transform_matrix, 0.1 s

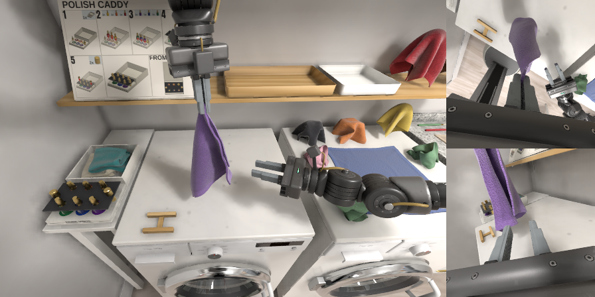R 493 -123 160, 45 89 -12, 89 -45 0, 29. L 506 19 354, -14 -5 -99, 34 -94 0, 3. Base. Head -3 41. Camera 134 -5 558, 75 -4 -66, -5 -100 0
right matrix: 0.055 0.893 0.447 0.493 0.108 -0.451 0.886 -0.123 0.993 0.000 -0.121 0.160; gripper: 0.029
left matrix: 0.930 0.342 -0.138 0.506 0.338 -0.940 -0.050 0.019 -0.146 0.000 -0.989 0.354; gripper: 0.003
base: 0.000 0.000 0.000
head: -0.052 0.720

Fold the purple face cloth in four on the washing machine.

left matrix: 0.954 0.263 -0.141 0.504 0.260 -0.965 -0.039 0.019 -0.146 0.000 -0.989 0.354; gripper: 0.000
head: -0.051 0.719
